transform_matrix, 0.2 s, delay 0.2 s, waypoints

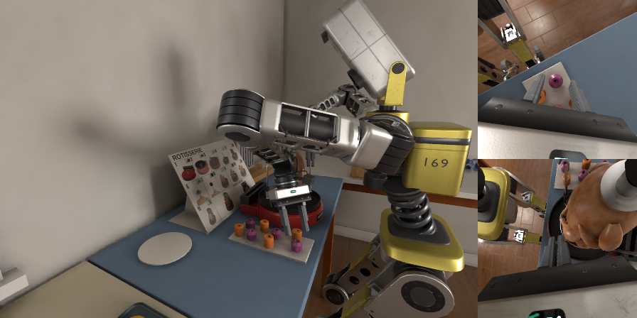R 267 -101 196, -18 45 -87, 93 37 0, 5. L 229 191 77, -32 25 -91, 62 78 0, 48. Base. Camera 63 768 435, 51 -83 -24, -86 -51 -3
right matrix: -0.321 0.930 -0.179 0.267 0.811 0.368 0.454 -0.101 0.488 0.001 -0.873 0.196; gripper: 0.005
left matrix: -0.716 0.620 -0.321 0.229 0.567 0.785 0.252 0.191 0.408 -0.002 -0.913 0.077; gripper: 0.048
base: 0.000 0.000 0.000

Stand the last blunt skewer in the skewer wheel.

right matrix: -0.324 0.928 -0.183 0.267 0.806 0.372 0.461 -0.101 0.496 0.001 -0.868 0.196; gripper: 0.000
left matrix: -0.714 0.623 -0.321 0.229 0.571 0.782 0.249 0.191 0.406 -0.005 -0.914 0.064
